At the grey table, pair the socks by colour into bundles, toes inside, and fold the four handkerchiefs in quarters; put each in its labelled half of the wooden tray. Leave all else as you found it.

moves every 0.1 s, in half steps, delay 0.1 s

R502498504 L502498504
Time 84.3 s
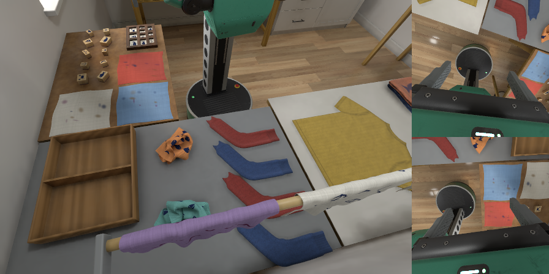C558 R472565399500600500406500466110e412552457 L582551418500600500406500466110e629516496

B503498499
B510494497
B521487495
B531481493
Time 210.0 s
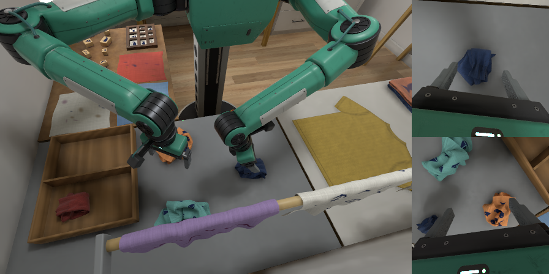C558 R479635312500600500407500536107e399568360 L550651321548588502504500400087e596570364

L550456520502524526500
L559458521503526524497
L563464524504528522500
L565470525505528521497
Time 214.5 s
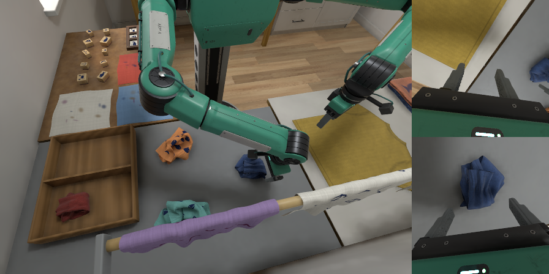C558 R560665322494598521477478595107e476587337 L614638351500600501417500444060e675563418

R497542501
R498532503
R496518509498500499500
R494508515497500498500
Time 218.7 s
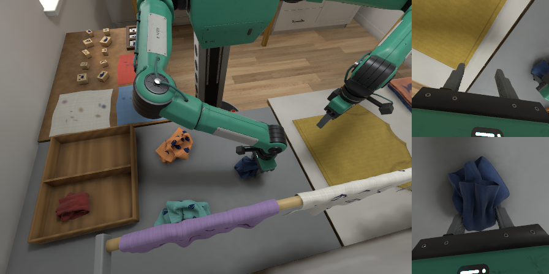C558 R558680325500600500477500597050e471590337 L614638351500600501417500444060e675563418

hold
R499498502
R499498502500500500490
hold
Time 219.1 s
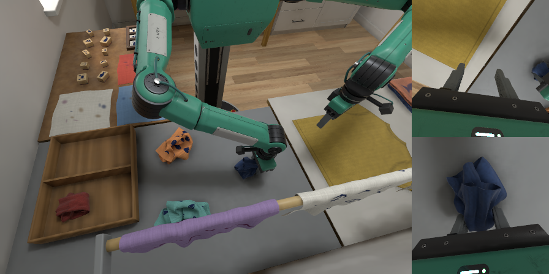C558 R557680325500600500477500597040e471590337 L614638351500600501417500444060e675563418

R497498501500500500496
hold
hold
hold
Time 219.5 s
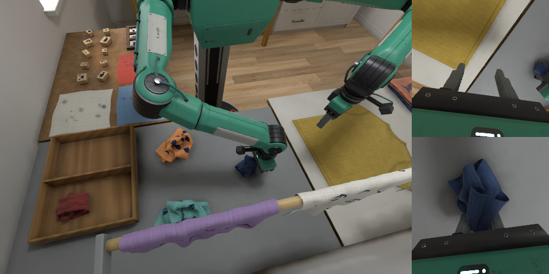C558 R558680325499600500477500597028e471590337 L614638351500600501417500444060e675563418

hold
R498494503
R496490502
R497478501
R497464501
R496450502
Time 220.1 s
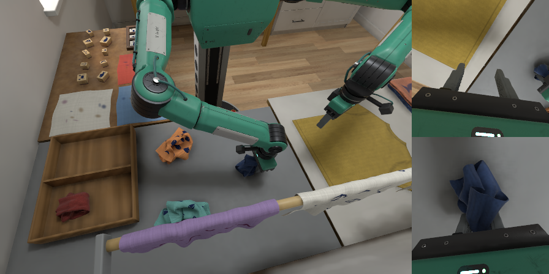C558 R557677325499600500477500597028e470589336 L614638351500600501417500444060e675563418

R496444502
R497462501
hold
hold
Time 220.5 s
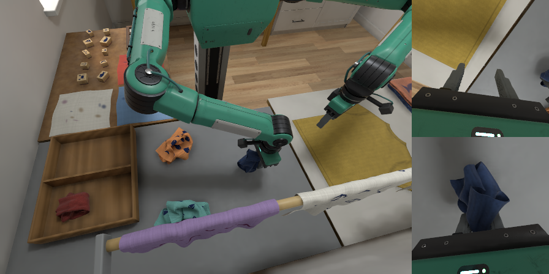C558 R557668325499600500477500597028e468583336 L614638351500600501417500444060e675563418

hold
hold
hold
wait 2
R482470498500500500497
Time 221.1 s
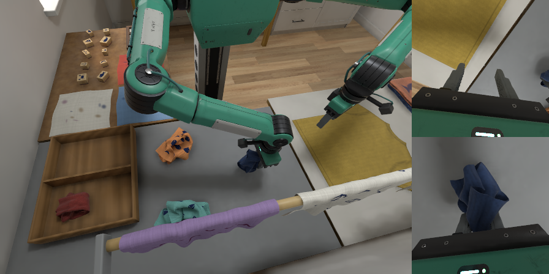C558 R557668325499600500477500597028e468583336 L614638351500600501417500444060e675563418

R466442493500500500496
R457434492
R451442493
R448456491
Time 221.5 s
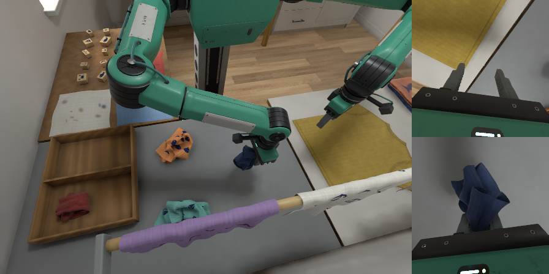C558 R551658324500600500477500597025e462578335 L614638351500600501417500444060e675563418

R445468489
R437478489
R429486487e440486510
R421490484e434488515
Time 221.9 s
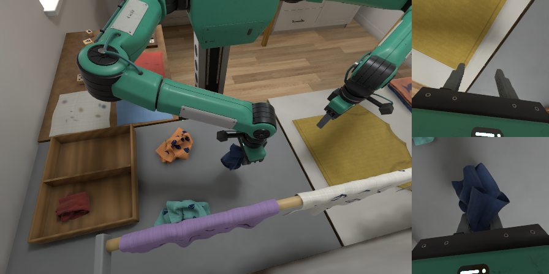C558 R539651321499600500477500597025e449573336 L614638351500600501417500444060e675563418

R415490483e429494519
R408490483e425494524
R403492482e425494528
R399494481e424498533
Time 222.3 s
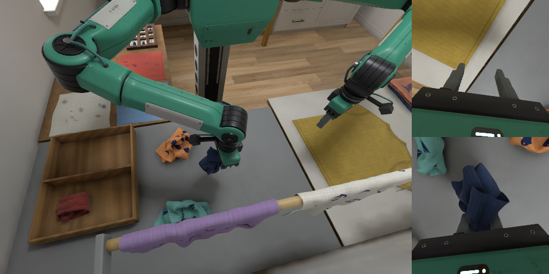C558 R518649315500600500477500597025e433571340 L614638351500600501417500444060e675563418

R397494480e423496537
R397492480
R395492479500500500500
R397496480
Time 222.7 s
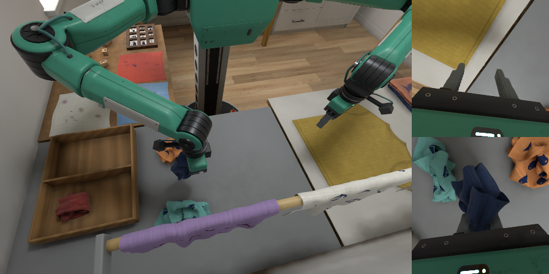C558 R498648311500600500477500597025e415570348 L614637351500600501417500444060e675563418

R400496480
R404496480
R410496482e458498537
R410500482e466494532
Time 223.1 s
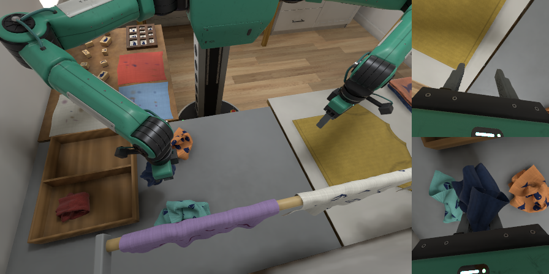C558 R473647305500600500476500597025e401570358 L614638351500600501417500444060e675563418

R410502482
R409504484
R406506481
R410510482
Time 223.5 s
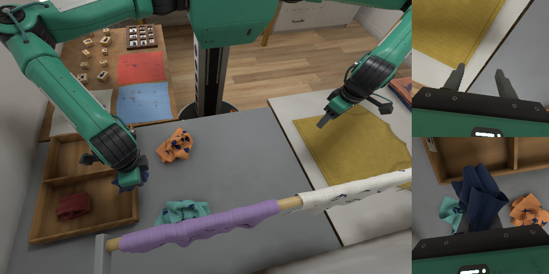C558 R456648300500600500476500597025e392570367 L614638351500600501417500444060e675563418

R416514484
R429516487
R442518489
R460520494
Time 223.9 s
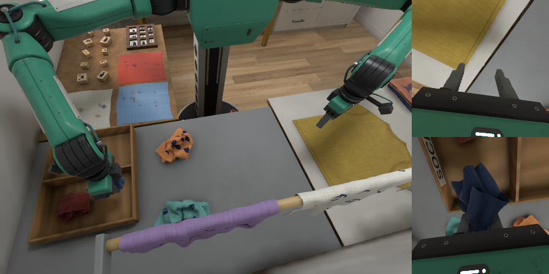C558 R436652295500600500476500597025e387572372 L614637351500600501417500444060e675563418

R478526497
R487536498
R490546500e511508484
R493552500
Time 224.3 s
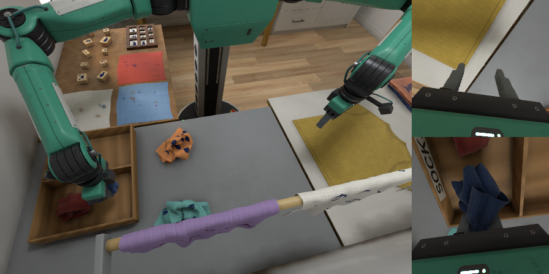C558 R431658294500600500477500597025e387574373 L614637351500600501417500444060e675563418

R496548499
R498542503
R499534502
R499528502
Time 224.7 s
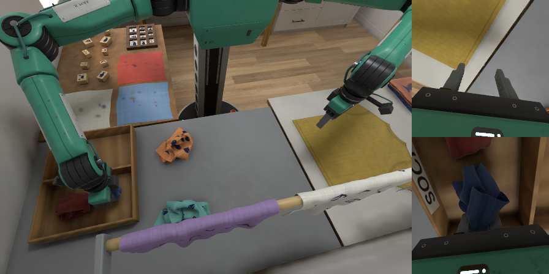C558 R429670294500600500477500597025e389577371 L614637351500600501417500444060e675564418

R501524503
R502518501
R501514503
R501508503
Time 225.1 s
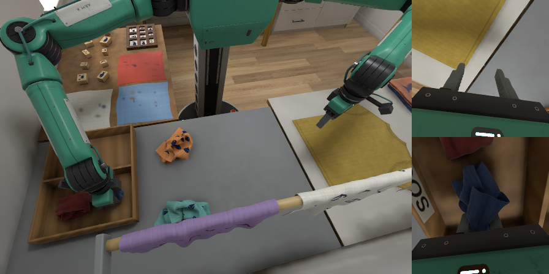C558 R429675294500600500477500597025e390579369 L614638351500600501417500444060e675564418

hold
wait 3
R503496502
R505496503
hold
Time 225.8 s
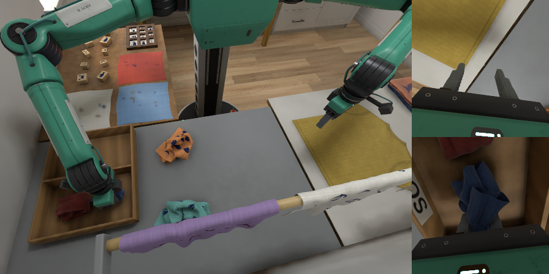C558 R429677294500600500477500597025e390580369 L614638351500600501417500444060e675564418

hold
hold
R502498501500500500515
hold
R501496503
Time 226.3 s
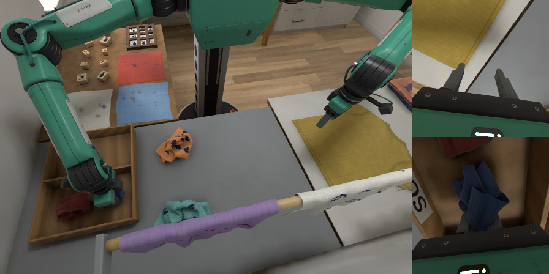C558 R430677294500600500477500597026e390580369 L614638351500600501417500444060e675564418

R499496502500500500497
hold
hold
R501498503500500500517
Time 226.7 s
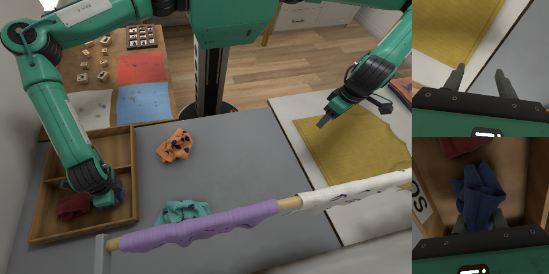C558 R430676294500600500477500597037e390580369 L614638351500600501417500444060e675564418

hold
R501496503
hold
R502496501500500500515
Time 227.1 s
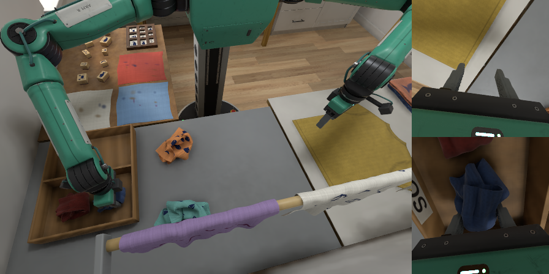C558 R430676294500600500477500597054e390580369 L614638351500600501417500444060e675564418

hold
R502498501500500500518
R501496503
R501496503499500502513
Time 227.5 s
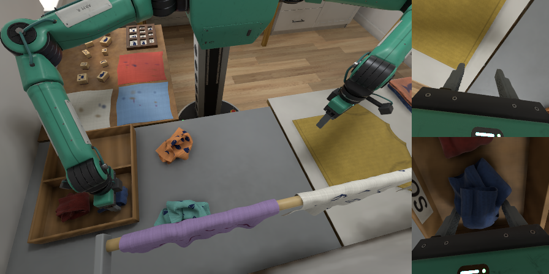C558 R430676294500600500477500597079e391580369 L614638351500600501417500444060e675564418

R501494503
R501492503500500500500
R501478503
R502460501500500500503
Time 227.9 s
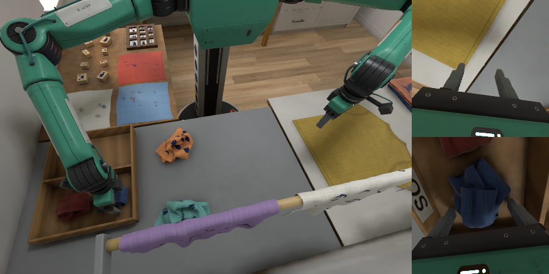C558 R430676294500600500477500597101e390579369 L614638351500600501417500444060e675564418

R501444503
R501434503
R502426504500496500500
R508420506500492500500e494474505
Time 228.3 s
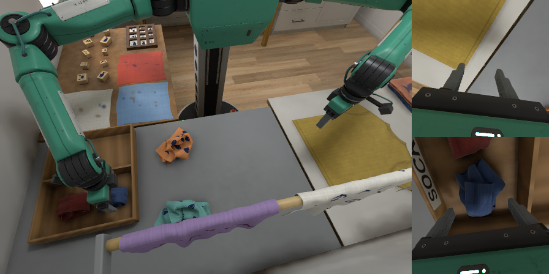C558 R429664294499600500477500597104e388576372 L614638351500600501417500444060e675564418

R510414507500486500500e494472508
R513408509500480500500e494476508
R510432510500484500500e498484503
R504472505
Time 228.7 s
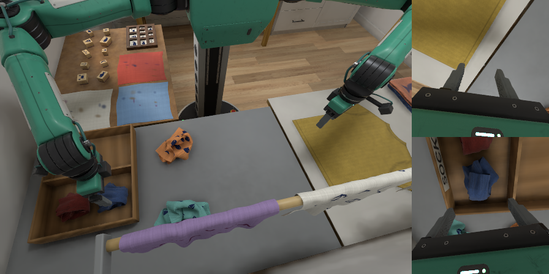C558 R431648295500600500468500595104e385570375 L614638351500600501417500444060e675563418

R501496503
hold
hold
hold
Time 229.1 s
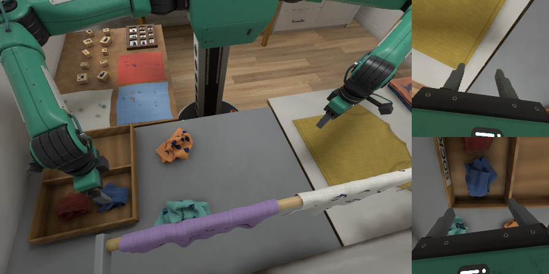C558 R432642295500600500464500593104e385569375 L614638351500600501417500444060e675563418

R522498518500484500492
R542498531500468500484
R547498535500464500500
R545500533500464500493
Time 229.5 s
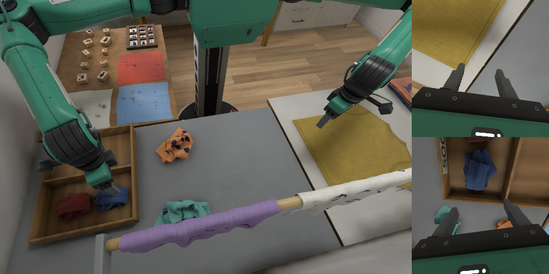C558 R437642300500600500450500586088e385570376 L614638351500600501417500444060e675563418

R542502534502464501500
R541502533503464499493
R542502531501466498500
R540504530500466500494
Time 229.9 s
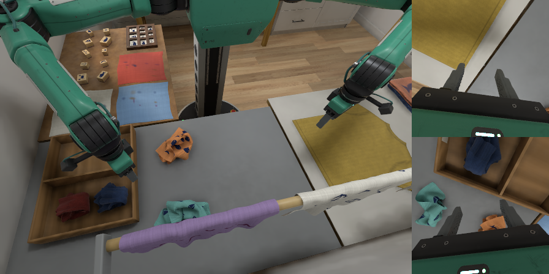C558 R445643306499600500430499572074e385570376 L614638351500600501417500444060e675563418

R537504530500464500500
R537504530500464500495
R536506529500464500500e508496488 Le498504496
R534506528500466500495e508496488
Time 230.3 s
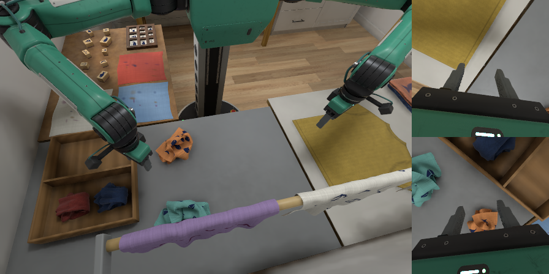C558 R454644313499600500413499550063e386571374 L614638351500600501417500444060e675563418

R533506525500466500500e508502488
R533510525501464498496e513502485
R531514526501464498500
R529518525500466500496
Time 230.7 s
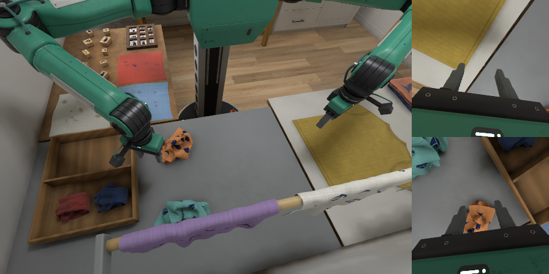C558 R462647319500600500402500521054e387570372 L614638351500600501417500444060e675564418

R528526526500466500500
R527530524500464500497
R526534523500464500500
R524536521500464500497
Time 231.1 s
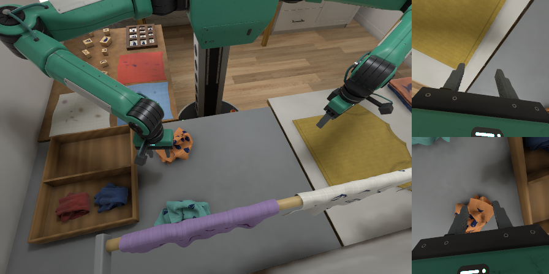C558 R468653324500600500400500494047e390572370 L614637351500600501417500444060e675564418

R521540522500464500500
R519538518500468500500
R513522513500482500500
R505506506500494500500
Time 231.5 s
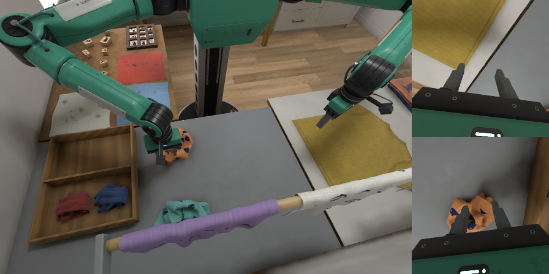C558 R472662328499600500405500469044e392575366 L614638351500600501417500444060e675564418

hold
R499498502
hold
hold
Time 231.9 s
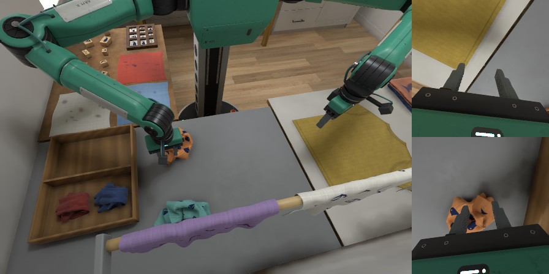C558 R473662329500600500405500468044e393575366 L614638351500600501417500444060e675564418

hold
R499498502
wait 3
R501520503500500500506e508504491
R501542503500500500508e515510486
R501544503
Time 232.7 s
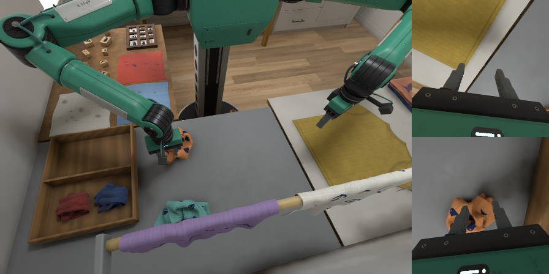C558 R473664329500600500405500468050e393576366 L614637351500600501417500444060e675564418

R501534503
R501526503
R500520500
R499516502
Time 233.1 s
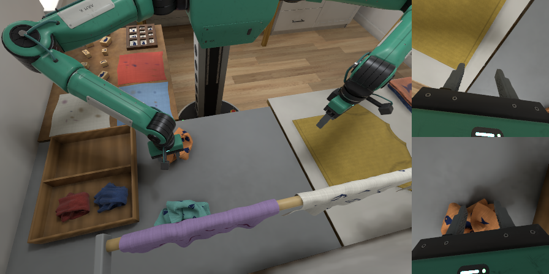C558 R473673329500600501405500468052e395579364 L614638351500600501417500444060e675563418

R501510503
R501504503
hold
hold
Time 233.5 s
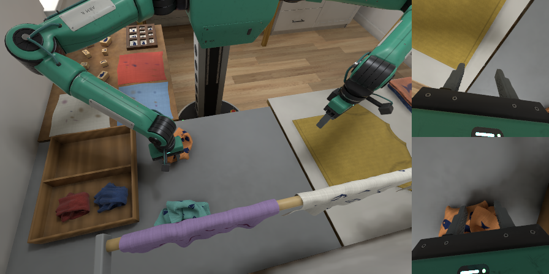C558 R473676329500600501405500468052e396580363 L614638351500600501417500444060e675563418

R500496500500500500495
R500496500500500500490
hold
R501496503
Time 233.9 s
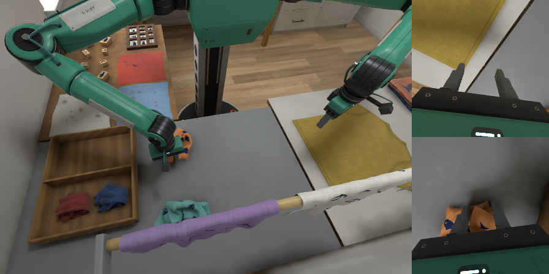C558 R473675329500600501405500468042e396580363 L614638351500600501417500444060e675563418

hold
hold
R499498502498500499494
hold
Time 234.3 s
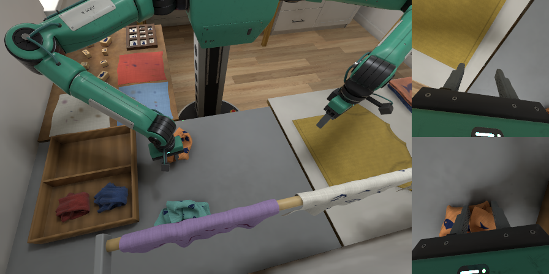C558 R473675329500600501405500468042e396580363 L614638351500600501417500444060e675563418

hold
hold
R502498501500500500493
hold
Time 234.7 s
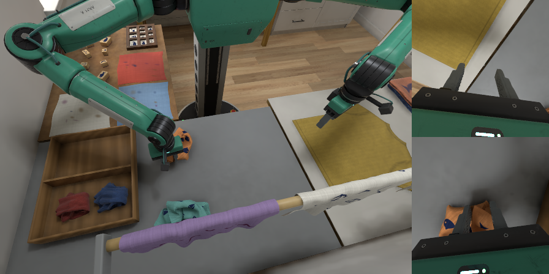C558 R473675329500600500405500468036e395580364 L614638351500600501417500444060e675563418

R501496503
hold
R499498502
R499498502500500500493
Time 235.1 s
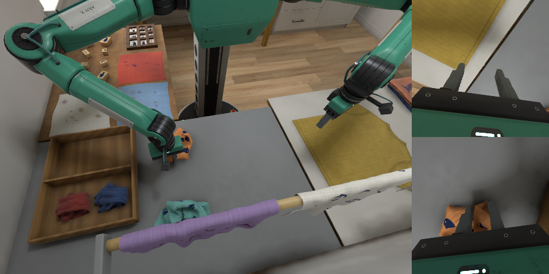C558 R473675329500600500405500468029e395580364 L614638351500600501417500444060e675563418

hold
hold
hold
R502498501499500502490
R502498501499500502490
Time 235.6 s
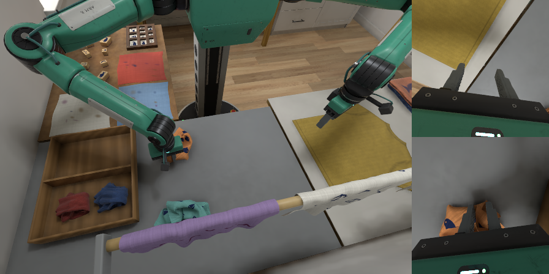C558 R473675329500600500405500468013e395580364 L614638351500600501417500444060e675563418

R499498502500500500500
R499498502
hold
R501498503500500500495
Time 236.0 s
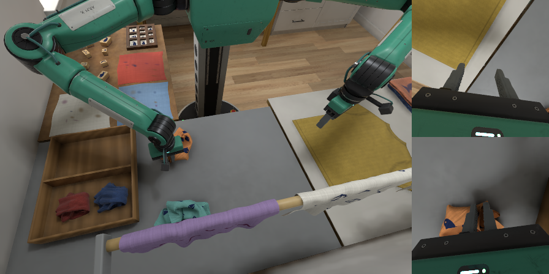C558 R473675329500600500405500468012e395580364 L614638351500600501417500444060e675563418

hold
hold
hold
R500498500500500500495
hold
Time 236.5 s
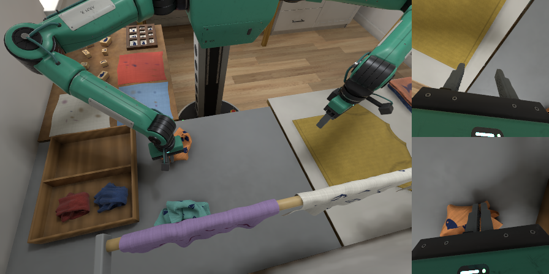C558 R473675329500600500405500468002e395580364 L614638351500600501417500444060e675563418

hold
R501496503
hold
hold
hold
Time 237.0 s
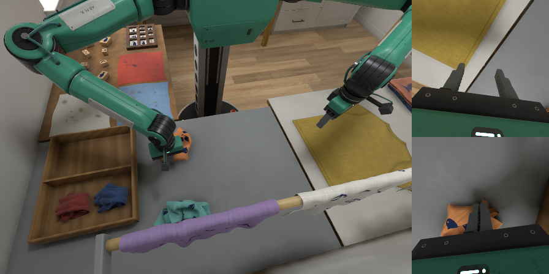C558 R473674329500600500405500468002e395579364 L614638351500600501417500444060e675563418

hold
R501478503497502501500 L499498504491512496500
R503456502494502498500 L499500509484524491500
R505448503494504498500 L499500512482528490500
R505448503494506498500 L499500509481528492500
